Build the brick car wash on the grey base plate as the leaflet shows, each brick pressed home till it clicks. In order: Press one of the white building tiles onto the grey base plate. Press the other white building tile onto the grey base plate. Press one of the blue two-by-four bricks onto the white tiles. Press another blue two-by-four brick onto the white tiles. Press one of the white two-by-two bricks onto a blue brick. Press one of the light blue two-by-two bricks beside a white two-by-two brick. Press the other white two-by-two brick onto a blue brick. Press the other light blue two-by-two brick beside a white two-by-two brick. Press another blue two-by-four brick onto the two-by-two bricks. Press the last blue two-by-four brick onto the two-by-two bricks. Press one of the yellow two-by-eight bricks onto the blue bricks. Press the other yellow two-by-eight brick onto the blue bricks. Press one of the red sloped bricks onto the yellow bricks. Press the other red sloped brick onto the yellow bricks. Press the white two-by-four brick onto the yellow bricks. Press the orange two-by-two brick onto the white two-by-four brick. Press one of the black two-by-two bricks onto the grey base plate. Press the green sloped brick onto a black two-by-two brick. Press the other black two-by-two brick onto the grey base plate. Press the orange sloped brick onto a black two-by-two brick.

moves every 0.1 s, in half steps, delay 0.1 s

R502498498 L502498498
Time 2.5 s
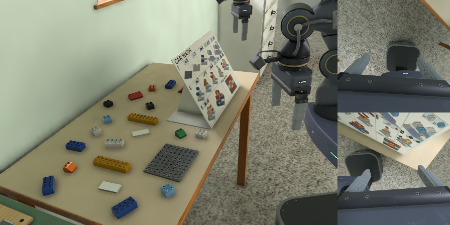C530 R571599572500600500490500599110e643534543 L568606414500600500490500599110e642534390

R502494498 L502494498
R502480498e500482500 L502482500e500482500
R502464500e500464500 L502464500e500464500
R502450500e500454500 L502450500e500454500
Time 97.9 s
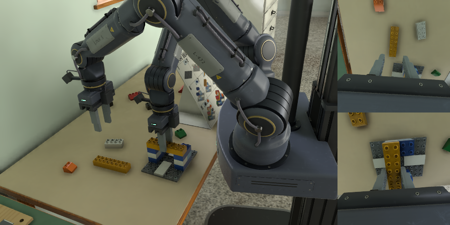C530 R490646444500600500546500589031e517528488 L443624446500600500541500591042e497527404

R504504501
R504502501
hold
hold
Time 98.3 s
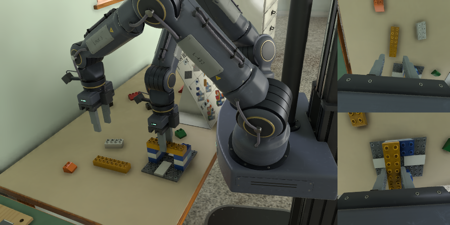C530 R490646444500600500546500589031e517528488 L443624446500600500541500591042e498527404

hold
R502498500
hold
hold
hold
R502498500500500500511
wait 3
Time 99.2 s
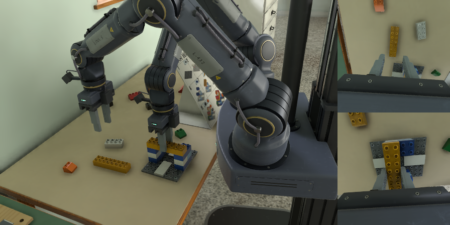C530 R490646444500600500546500589038e517528488 L443624446500600500541500591042e498527404

L502500500
R501484504 L502514500
R498462510 L502532500
R492442533500498498500 L502556500
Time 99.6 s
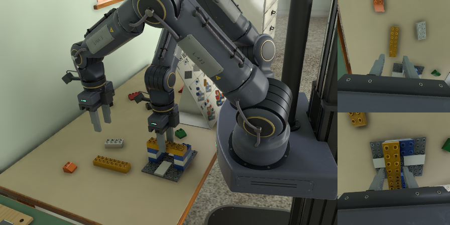C530 R490644445500600500546500589042e519526490 L443626446500600500541500591042e496528405

R482430562498498498539 L502578500
R476436591498498498500 L502592500
R474452611499496496500 L502590502
R476468624499496494500 L502572500
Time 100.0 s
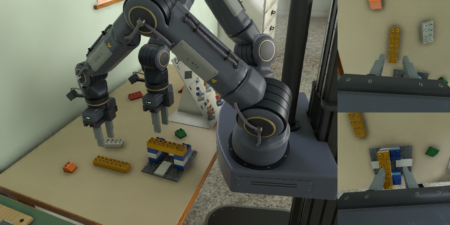C530 R486631459501600499545501590047e525521507 L443643446500600500541500591042e489536409

R477480628499496496500 L502554500
R484490627499496496500 L502532500
R489496632499494496500 L502520498
R497502634499494496500 L502508498
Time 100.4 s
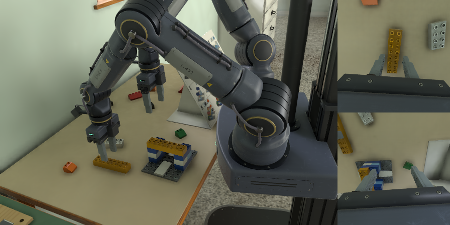C530 R481627486505600497542500591081e531520522 L443654446500600500541500591042e486540411

R504508629499496496500
R510512630499496494500 L502500500
R514514629499496494500
R520518630499496496500
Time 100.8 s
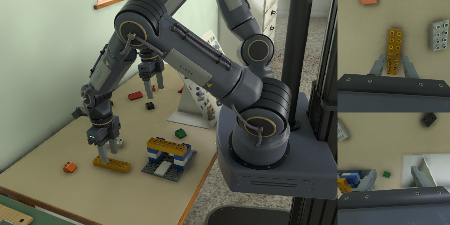C530 R482629514509599496538500592081e536521533 L443655446500600500541500591042e486540411

R525520623499496496500
R533524625499496496500e514518545
R536526621501494496500
R542530618501494496500
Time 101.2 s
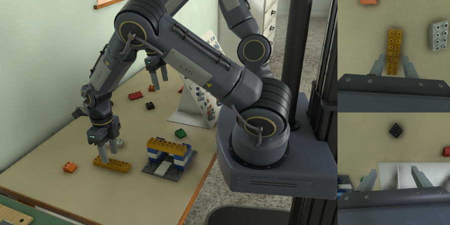C530 R488634540513599494535501593081e539524542 L443655446500600500541500591042e486540411

R547532615499496496500
R553536614499496496500
R557540615501496496500
R556542600501496496500
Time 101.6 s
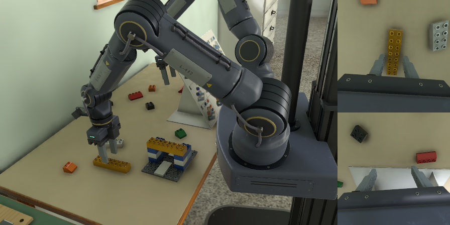C530 R497641565516599494532501595081e541529550 L443654446500600500541500591042e486540411

R556546590501498496500
R542544565500498498500
R527540542500498498500
R514532521
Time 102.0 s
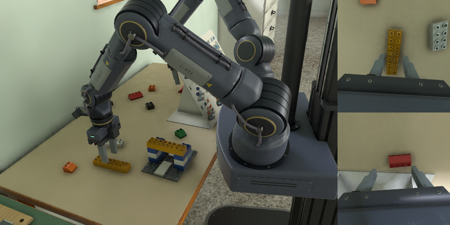C530 R507651582518598494530501595081e540536558 L443654446500600500541500591042e486540411

R505520505
R502508498
hold
hold
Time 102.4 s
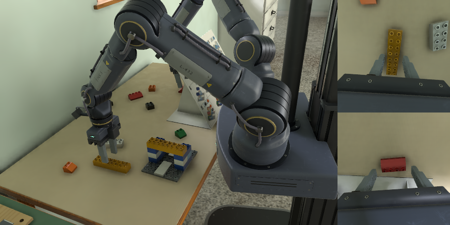C530 R509655584519598494530500595081e539538559 L443655446500600500541500591042e486540411

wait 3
L501498496
R499496496
hold
R500498498
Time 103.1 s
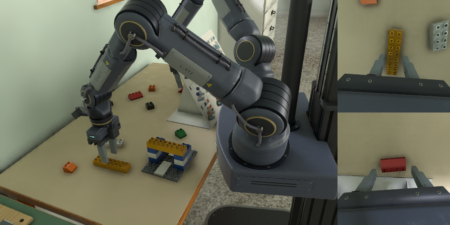C530 R508655584519598494530500595081e539537559 L443654446500600500541500591042e486540411

hold
L503502496
L503512496
L503518496
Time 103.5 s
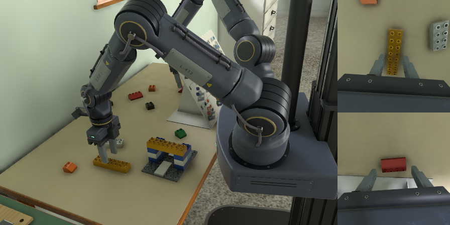C530 R508655584519598494530500595081e539537559 L443655446500600500541500591042e486540411

L502518498
L502510498
L502506498
L500502498500500500460
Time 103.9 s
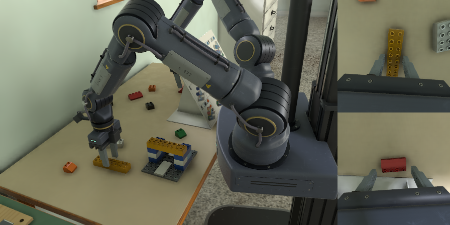C530 R508655584519598494530500595081e539537559 L444658446500600500541500591042e485542412

hold
hold
L502500498
hold
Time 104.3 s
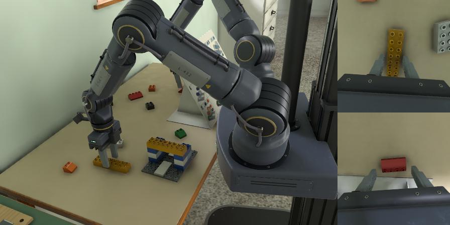C530 R508655584519598494530500595081e539537559 L444659446500600500541500591030e484542412

hold
L502492498
L507474497
L516450493
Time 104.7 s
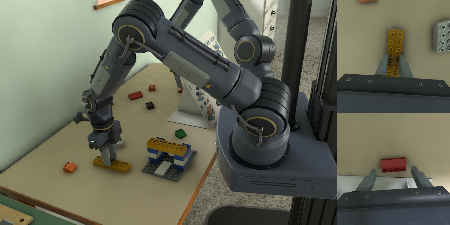C530 R508655584519598494530500595081e539537559 L444658446500600500541500591025e485541411

L533428486
L556420482
L579422481500502500500
L593432483500504500500
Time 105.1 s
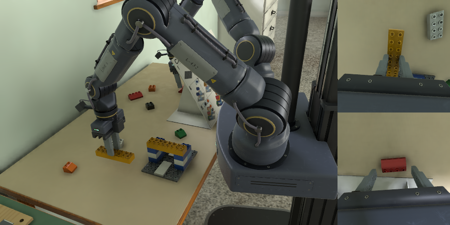C530 R508655584519598494530500595081e539537559 L452643443500600500541500591025e497528405

L605442492
L609458505498504498500
L614470520498504498500
L610486533500504498500
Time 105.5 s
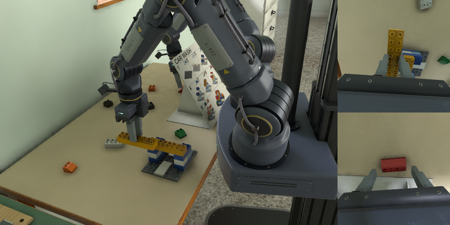C530 R508655584519598494530500595081e539538559 L474632443499600500544501590025e512518401

L600504544500504498500
L580520542
L549532530500502500500
L528534515
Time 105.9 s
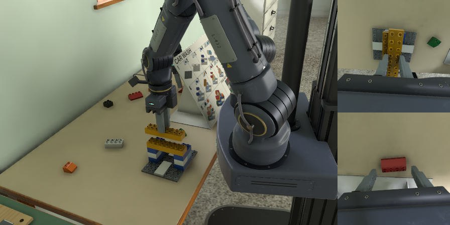C530 R508655584519598494530500595081e539538559 L492634451500600499546501589025e515516407

L511526504
L502514500
L500506498
L500502498
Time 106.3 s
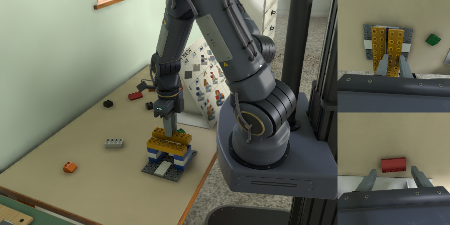C530 R508655584519598494530500595081e539538559 L494639453500600500546500589025e513517410

hold
hold
L499504494
L498508489
L498512489
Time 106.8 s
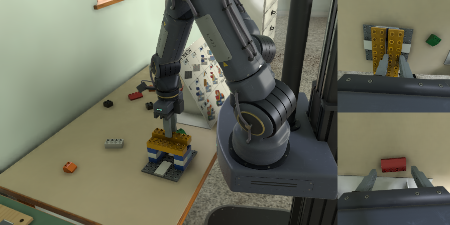C530 R508655584519598494530500595081e539538559 L494640452500600500546500589025e513518411

L500512492
L503506494
L505500495
L500500498
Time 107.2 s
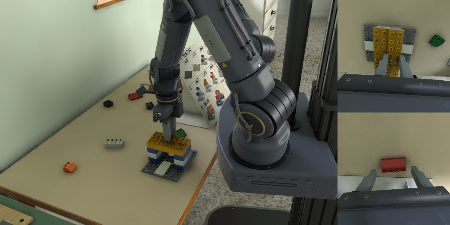C530 R508655584519598494530500595081e539538559 L494642451500600500546500589025e512518411

L494500501
L498502500
L505502495
L507506495
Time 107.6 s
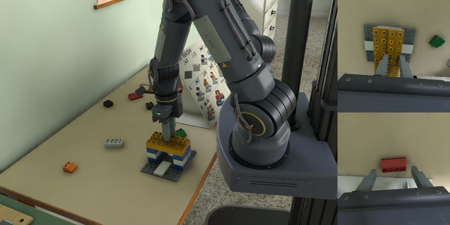C530 R508655584519598494530500595081e539538559 L493642451500600500546500589025e512518411

L504508499
L502508498
hold
hold
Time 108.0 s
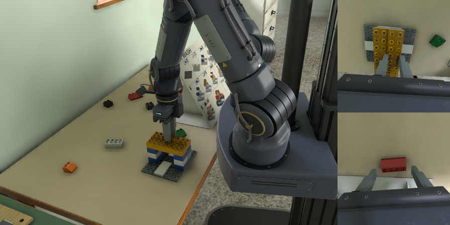C530 R508655584519598494530500595081e539538559 L494642451500600499546501589025e512518411

L502504498
L500500498500500498510
L501498496500500498507
hold
hold
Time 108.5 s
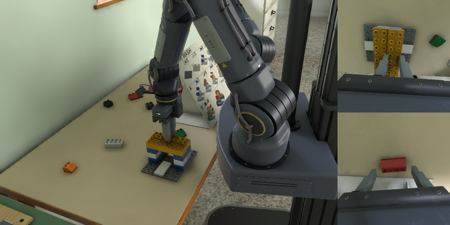C530 R508655584519598494530500595081e539538559 L494642451500600499546500589031e512518411

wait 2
L502498500
L502492498
L502486498
L502488498
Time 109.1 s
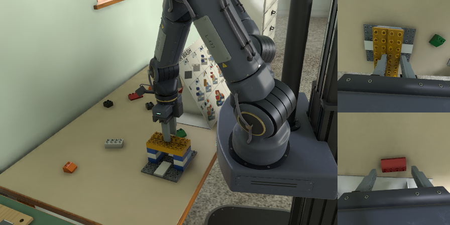C530 R508655584519598494530500595081e539537559 L494641451501600499546500589032e512518410

L500494498
L500498498
hold
L502498498500500500482
hold
L500500498
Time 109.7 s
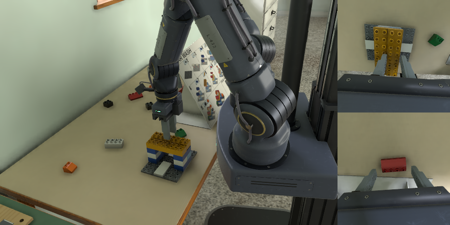C530 R508655584519598494530500595081e539538559 L494639451501600499546500589032e513518409

L500500498
hold
hold
hold
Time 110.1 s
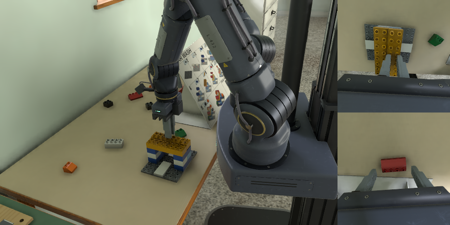C530 R508655584519598494530500595081e539538559 L494640451501600499546500589014e513518409

L500506498
L502514498
L502518498
L502516498
L502518498
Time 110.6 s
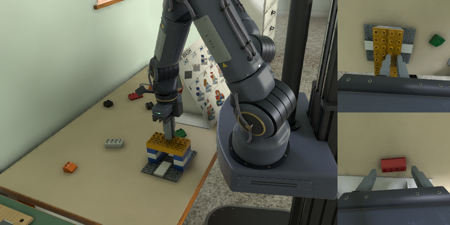C530 R508655584519598494530500595081e539537559 L494641451500600499546500589014e512518411

L502520498
L502520498
L502524498
hold
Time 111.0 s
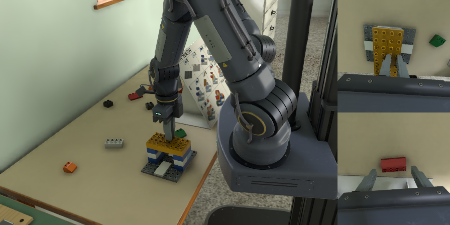C530 R508655584519598494530500595081e539538559 L494642451500600499546500589014e511518411

L502522498
L503510496
L503496496
L502494498
L502494498
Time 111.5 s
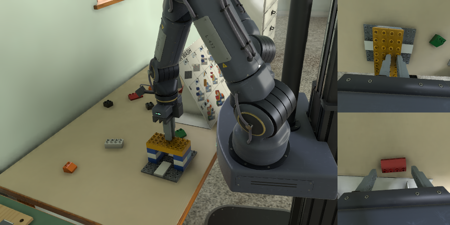C530 R508655584519598494530500595081e539538559 L494641451501600499546500589014e512518411

hold
hold
R504514499
R505528497
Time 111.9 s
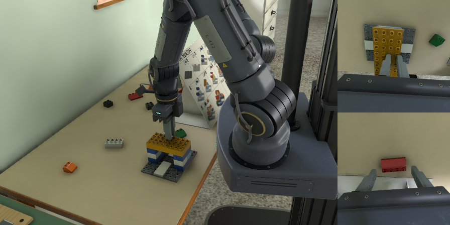C530 R508656584519598494530500595081e539538559 L494641451501600499546500589014e512518411

R505530497
R502522498
R502512498
R502506498500500500460
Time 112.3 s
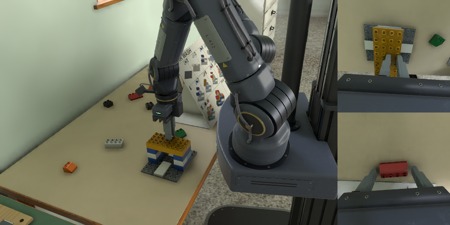C530 R509661584519598494530500595081e537541561 L494641451501600499546500589014e512518410

R502502498500500500460
R500500498500500500460
hold
R500498498500500500460
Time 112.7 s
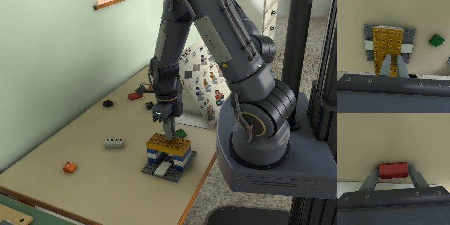C530 R509662584519598494530500595063e537541561 L494641451501600499546500589014e512518410

R500498498500500500490
R500494498500500500490 L498498498
R496478491502500500490 L486488489502496500500
R487458481 L469480480502492500500
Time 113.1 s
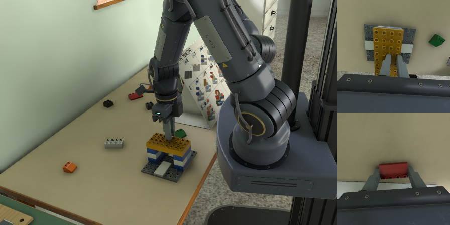C530 R508660583519598494530500595063e537540560 L493640451501600500545500589014e512518409

R470442455500502500500 L442480464500486500500
R452440432 L417486455500482500534
R440446411500504500500 L400494446500478500500
R438452398500504500500e486478465 L395500441500478502500
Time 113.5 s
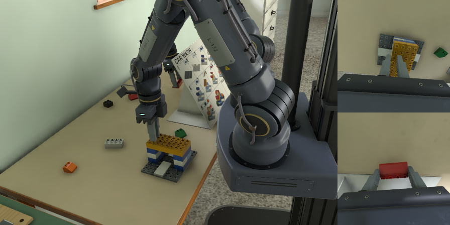C530 R499649571519598494532500595063e536533553 L477637442501600500534499594014e509519402

R438458388500504500500 L390508438500476502500
R441464385500504500500 L392512438500476502500
R445470383498506500500 L401518442500478500500e450538484
R452474381 L412522450500480502500e452540487
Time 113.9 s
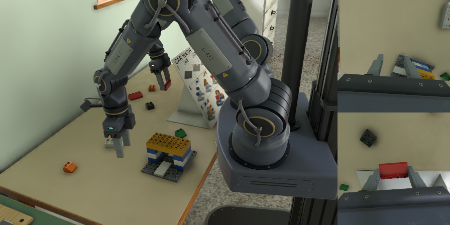C530 R486641547519598494535500594063e532530544 L454640430501600500518500598048e500526399

R459476376500504500500 L432528462500484502500
R465478375500506502500 L457528478500490502500
R470480370 L480524488
R476484369498504500500 L494516497
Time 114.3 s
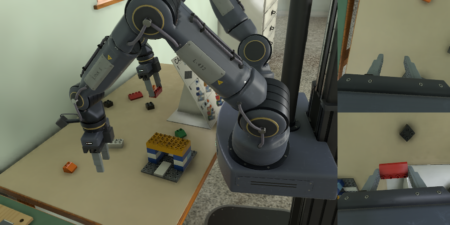C530 R478636521518598493538500593063e526528535 L443646424500600500509500600048e493532398

R484486371498506500500
R490488370
R499490367500504500500
R505492369500504500500
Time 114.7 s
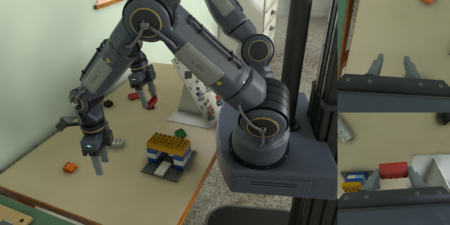C530 R476634493518598492541500591063e520527523 L443647424500600500510500600048e493532398

R511494370500506500500
R517496369
R522500378498504502500
R524504388498504502500
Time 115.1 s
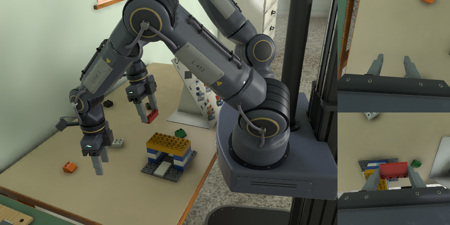C530 R479634466518598492544500590063e516528509 L443647424500600500510500600048e493532398

R520510418e484512456
R517514442500502500500e484512468 L502500500
R510516469
R504514491
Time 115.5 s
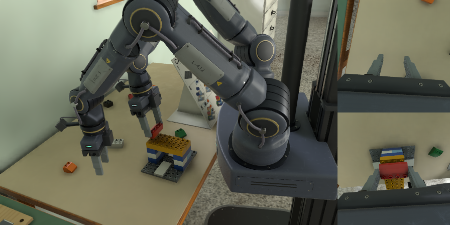C530 R482636452518598492546499589063e514529501 L443647424500600500510500600048e492532398

L502498500
R502502502
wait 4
R504500503 L502498502
hold
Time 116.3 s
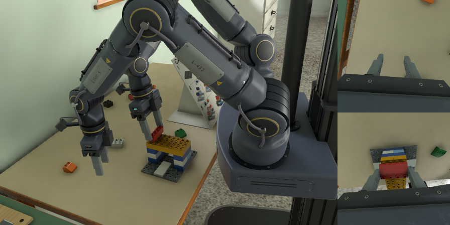C530 R482638452518598491546500589063e513530501 L443647424500600500510500600048e492532398

hold
R502498502
hold
hold
R502502500498500500500
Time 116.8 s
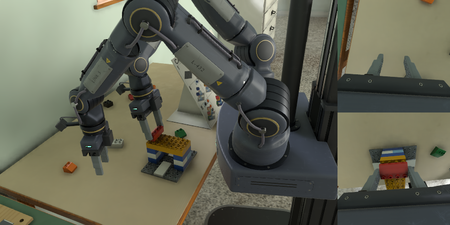C530 R482638453518598491546500589063e513530501 L443647424500600500510500600048e492532398

R502506502
R500510502
R500512500
R502506498
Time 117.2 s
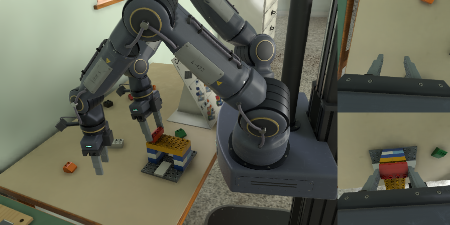C530 R482640453518598491546500589063e512531501 L443647424500600500510500600048e492532398

R506500499
R506500503
R501500506
R497500504
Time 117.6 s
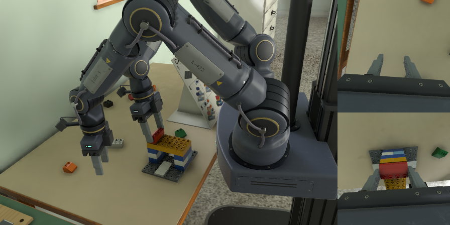C530 R482640453518598491546500589063e512531501 L443647424500600500510500600048e492532398

R498502498 L502498502
R501508496
R502516498
R504522501
